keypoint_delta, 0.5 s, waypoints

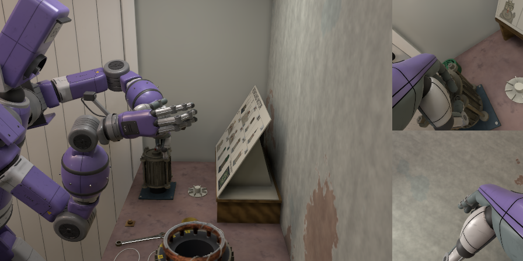R -49 257 861, 79 -18 59, 58 -10 -81, 96, tips 15 -12 123, 21 106 124, 4 106 125, -13 107 122. L -113 581 1276, 0 100 0, 4 0 -100, 9, tips 18 -30 106, 18 -64 108, 7 -44 74, -10 -40 66. Base. Camera 747, 0 35 94, 100 0 0

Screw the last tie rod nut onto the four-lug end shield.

R500501500500500500500500500t500500500 L499500499509500503490500499t500500500i500500500m500500499r500500499
